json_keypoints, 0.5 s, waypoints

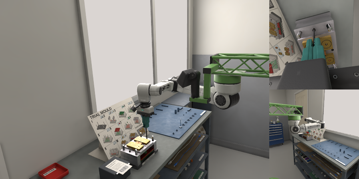R 717 268 171, 0 -1 -100, -100 7 0, 4. Base. Camera 59 1229 717, 58 -77 -26, -81 -59 -6
{"arm": {"points": [716.5, 268.9, 291.4, 728.6, 267.4, 171.4, 704.5, 269.1, 171.4]}, "base": [0.0, 0.0, 0.000]}

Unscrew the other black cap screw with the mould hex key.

{"arm": {"points": [717.2, 268.9, 300.9, 723.4, 261.0, 180.9, 710.0, 275.8, 180.9]}, "base": [-0.1, 0.2, 0.000]}
